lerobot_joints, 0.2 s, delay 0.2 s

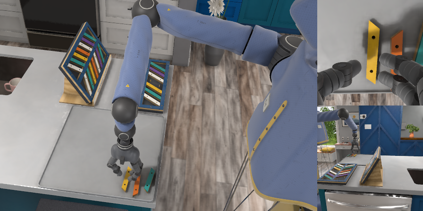R joints 97 15 -113 110 -69 0 8, 638 43 983, 0 -1 -100, -100 8 0, 26, tips 0 -25 177, 15 23 178, -15 24 178. Torso joints 842. Base. Camera 482 886 2149, 4 -74 -67, -99 -11 6
{"j1.pos": 97.3, "j2.pos": 15.1, "j3.pos": -112.6, "j4.pos": 109.8, "j5.pos": -68.9, "j6.pos": -0.3, "j7.pos": 7.8, "grip.pos": 17, "thumb_x.pos": 0.0, "thumb_y.pos": -24.9, "thumb_z.pos": 176.7, "index_x.pos": 15.2, "index_y.pos": 23.2, "index_z.pos": 178.2, "middle_x.pos": -15.2, "middle_y.pos": 23.7, "middle_z.pos": 178.1, "t1.pos": 841.8, "forward.pos": 0.0, "left.pos": 0.0, "turn_left.pos": 0.0}

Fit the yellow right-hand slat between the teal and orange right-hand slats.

{"j1.pos": 96.9, "j2.pos": 14.7, "j3.pos": -112.7, "j4.pos": 109.4, "j5.pos": -68.8, "j6.pos": -0.5, "j7.pos": 7.6, "grip.pos": 17, "thumb_x.pos": 0.0, "thumb_y.pos": -25.0, "thumb_z.pos": 176.7, "index_x.pos": 15.2, "index_y.pos": 23.0, "index_z.pos": 178.3, "middle_x.pos": -15.2, "middle_y.pos": 23.3, "middle_z.pos": 178.4, "t1.pos": 842.0, "forward.pos": 0.0, "left.pos": 0.1, "turn_left.pos": 0.0}
